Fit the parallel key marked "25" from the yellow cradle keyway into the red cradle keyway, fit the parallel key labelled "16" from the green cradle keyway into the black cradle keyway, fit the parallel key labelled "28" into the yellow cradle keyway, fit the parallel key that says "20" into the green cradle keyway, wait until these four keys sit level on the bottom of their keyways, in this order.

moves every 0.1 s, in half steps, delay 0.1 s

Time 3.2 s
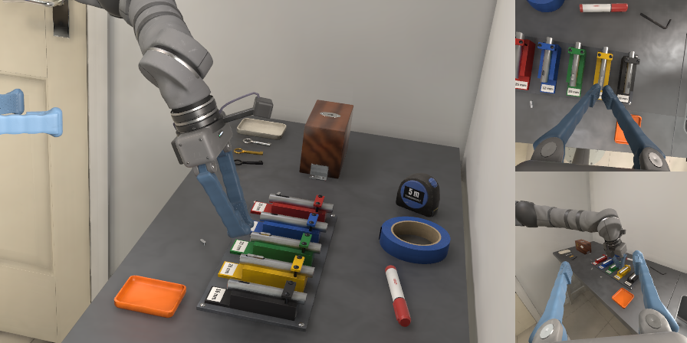C525 R437589474583507556556484419124e310611408 L504636488541591491477500403004e448569571

hold
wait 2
L510508498502500508500
L521514495503500516500
L535522490505500523500
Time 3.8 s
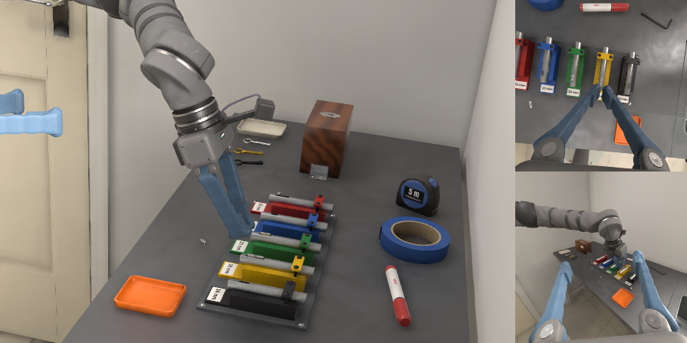C525 R437589474583507556556484419124e310611407 L505636488540591491477500403004e448569571

L539528489506500527500
L533532491503500524500
L523534493502500518500
L514532497
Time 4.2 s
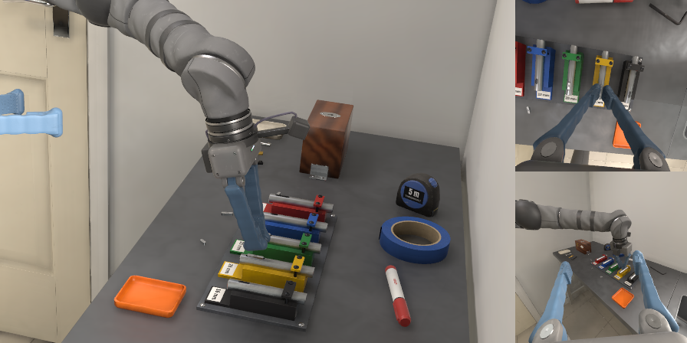C525 R437589474583507556556484419124e310611408 L511641486527596494477500403004e443569557

L506526499501500504500
L502520502
L500518502
L500518502
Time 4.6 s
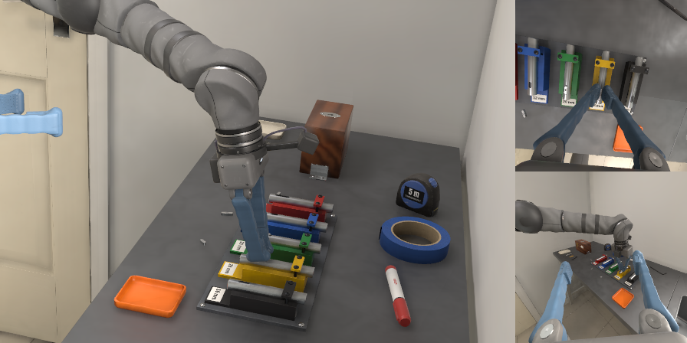C525 R437589474583507556556484419124e310611408 L512644486523597494477500403004e438570548

L500520500
L500524500
L498528502
L498530502
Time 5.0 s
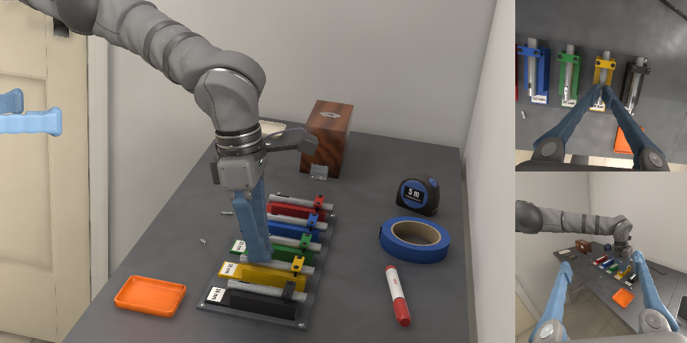C525 R437589474583507556556484419124e310611407 L512645486524597494477500403004e437571548

hold
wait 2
L499530504500500502497
hold
hold
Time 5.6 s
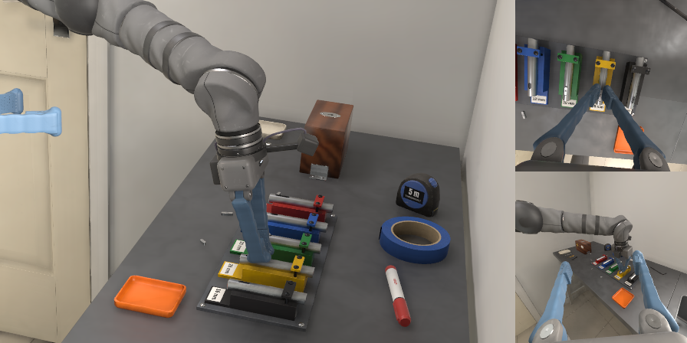C525 R437589474583507556556484419124e310611407 L512645486524597494477500403004e437571547

hold
hold
hold
L498516502
L500502500
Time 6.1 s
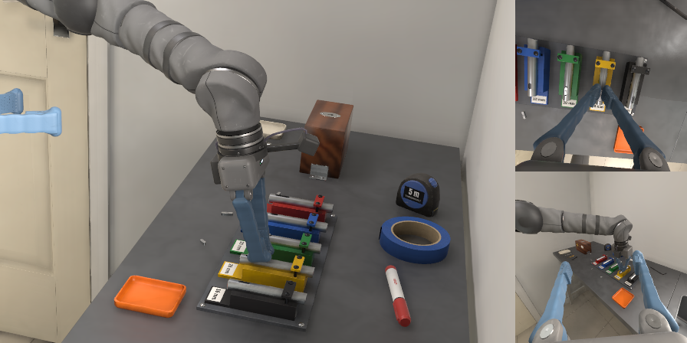C525 R437589474583507556556484419124e310611407 L512645486524597494477500403002e437571547

L500498498
L500494498
L500488498
L500482500500500498500
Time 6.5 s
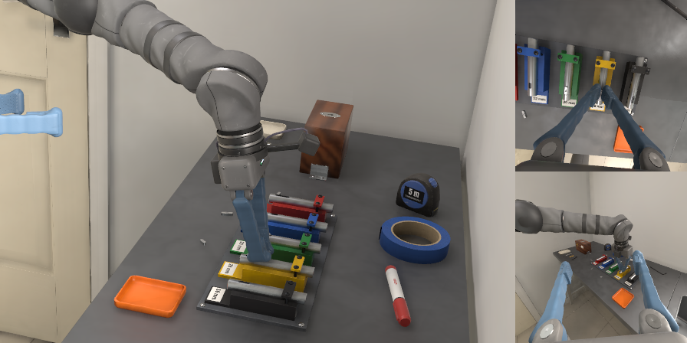C525 R437589474583507556556484419124e310611407 L512645486523597494477500403002e437570547

L501476506499500496500
L503472516498500492500
L506470538497500484500
L509474559495500479500
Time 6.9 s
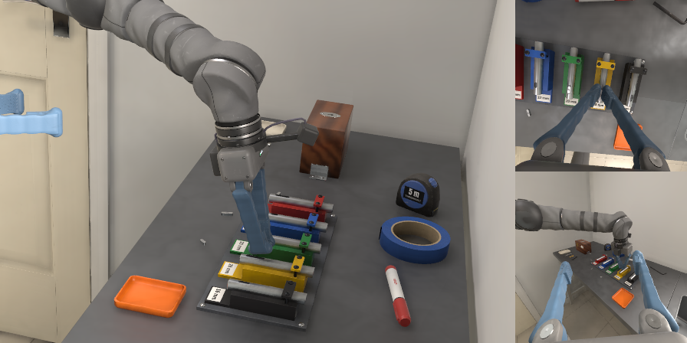C525 R437589474583507556556484419124e310611407 L512641487526596494477500403002e440569552

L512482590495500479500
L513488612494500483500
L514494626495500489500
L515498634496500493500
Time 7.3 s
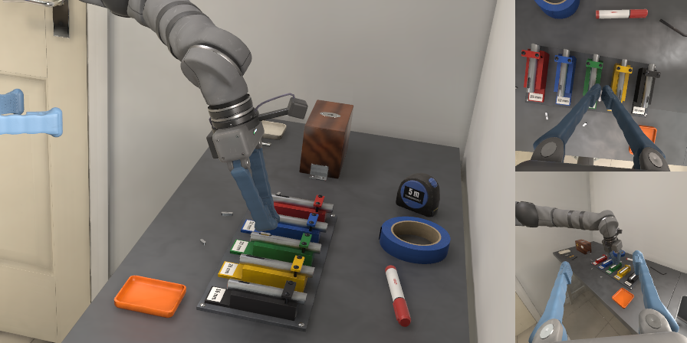C525 R437589474583507556556484419124e310611407 L514638500537593492477500403002e449569575

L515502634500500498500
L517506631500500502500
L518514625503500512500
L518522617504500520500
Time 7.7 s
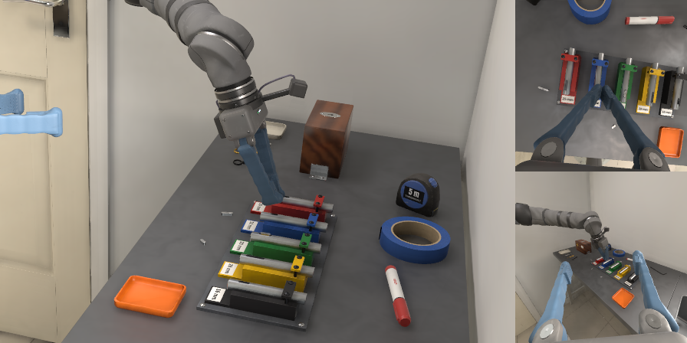C525 R437589474583507556556484419124e310611407 L517638521539592491477500403000e451569597

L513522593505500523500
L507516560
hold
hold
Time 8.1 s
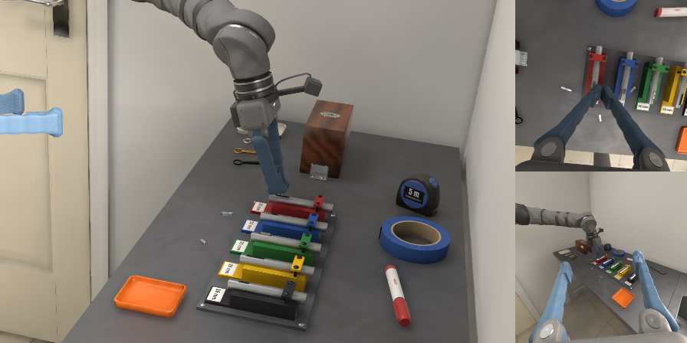C525 R437589474583507556556484419124e310611407 L519641534529595493477500403000e450569605

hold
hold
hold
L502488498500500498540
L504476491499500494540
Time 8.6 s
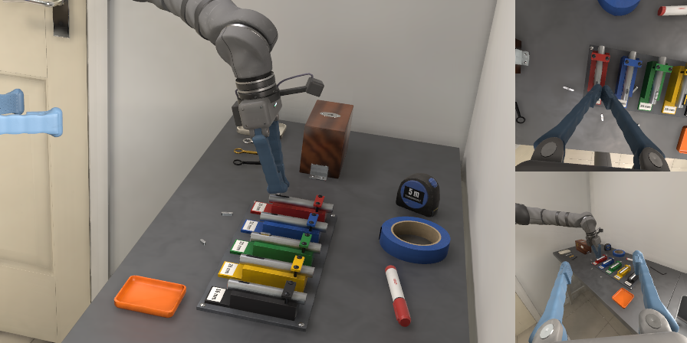C525 R437589474583507556556484419124e310611408 L519641535528596493477500403000e450569605

L510474473497500486540
L520482451496500480540
L529498426497498484540
L534512413499498494540
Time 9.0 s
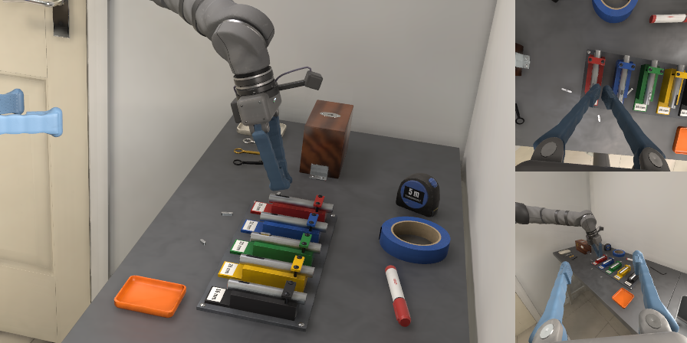C525 R437589474583507556556484419124e310611407 L521638532533594492477500403013e450568605

L528526424500498502521
L519536447501500506500
L510546471
L505552487500500502500
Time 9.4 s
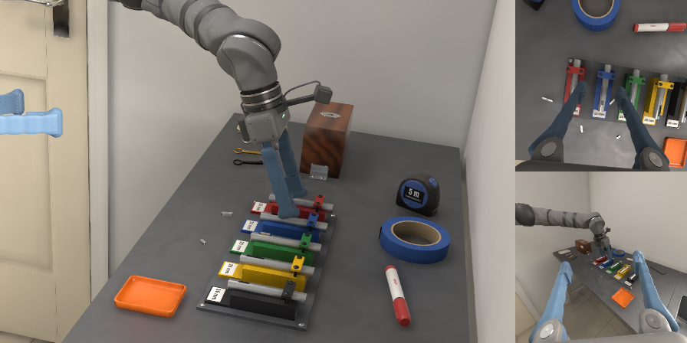C525 R437589474583507556556484419124e310611408 L525641520534594492478500402060e451570590

L503548495
L500540498
L500530500
L500522500
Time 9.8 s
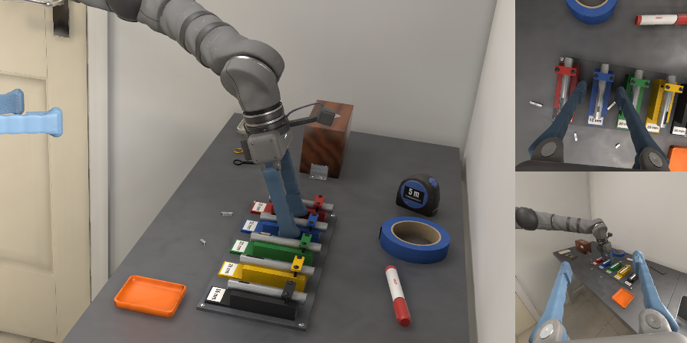C525 R437589474583507556556484419124e310611408 L526649519533594492478500402060e450574586

hold
hold
hold
hold
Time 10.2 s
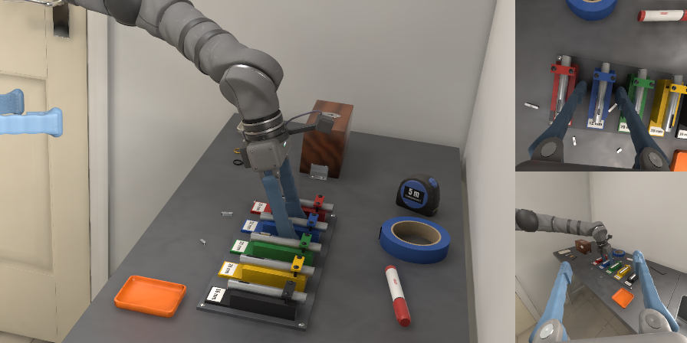C525 R437589474583507556556484419124e310611408 L526651519534594492478500402060e449576585

L490500502
L479500505500500500481
L471500507
L467500507
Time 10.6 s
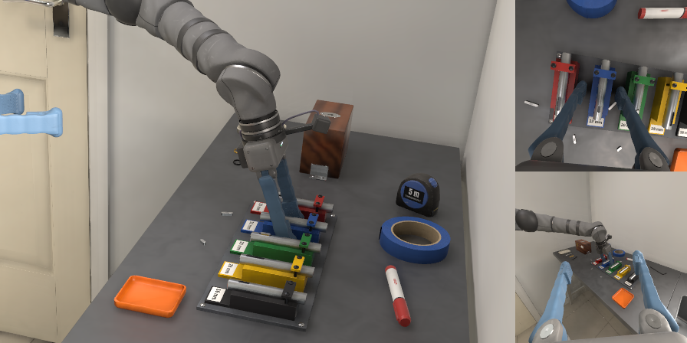C525 R437589474583507556556484419124e310611407 L524651519534594492478500402060e449576587

L465500508
L463502510
L463500508
L465500508
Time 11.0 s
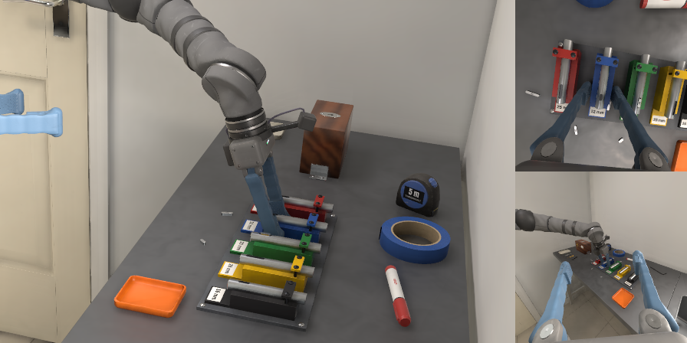C525 R437589474583507556556484419124e310611407 L519651520534594492478500402041e450576592

L464500506
L465502508
L465502508
L465502508
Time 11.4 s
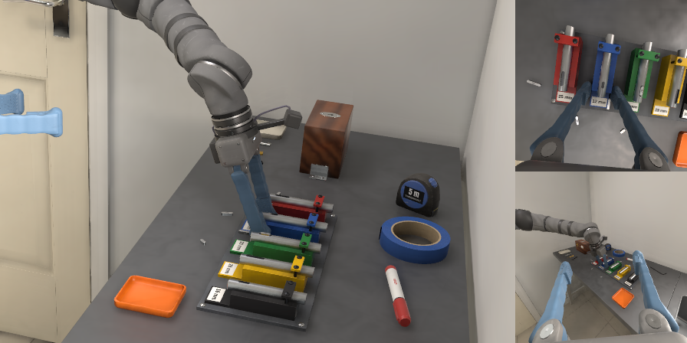C525 R437589474583507556556484419124e310611407 L513651521534594492478500402041e450575597

L465500508
L465502508
L465500508
L465502508
